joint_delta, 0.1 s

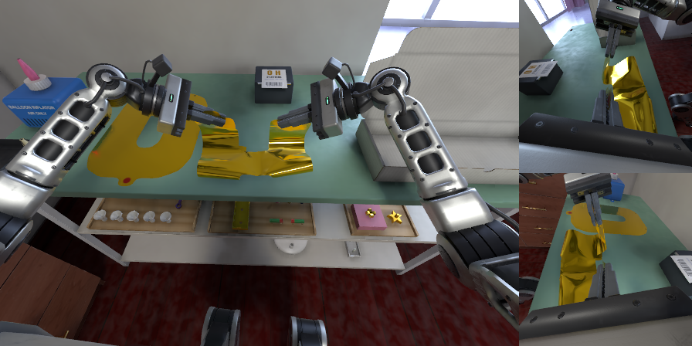R joints 42 17 -28 86 -100 75 -72, 525 -6 99, 14 86 -50, 93 6 36, 2. L joints 36 41 -25 94 -82 68 -75, 509 140 104, 25 -85 -47, -93 -7 -37, 2. Torso joints 317. Base. Camera 116 8 405, 63 7 -77, 10 -99 0

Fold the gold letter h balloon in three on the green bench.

R414532505606475440457498 L396534534599483422444498 B500500500
